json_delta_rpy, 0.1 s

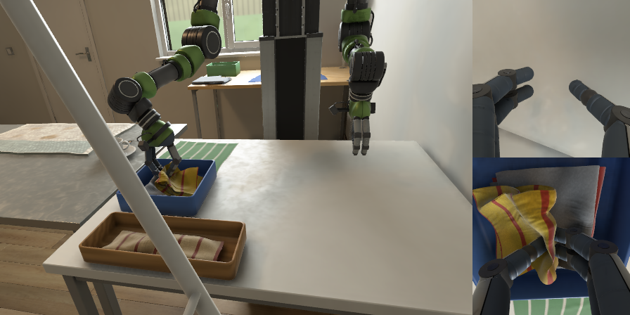R 517 -336 69, 0 0 -100, 1 -100 0, 0, tips 0 -11 145, 12 6 146, -12 7 146. L 362 210 82, 30 0 -95, -95 0 -30, 41, tips 0 30 145, 12 -28 147, -12 -28 146. Base. Camera 1213 40 451, -88 -21 -42, -19 98 -7

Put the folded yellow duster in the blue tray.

{"right": {"position": {"x": 0.1, "y": -3.6, "z": -3.4}}, "left": {"position": {"x": 0.0, "y": -0.3, "z": 0.1}}}
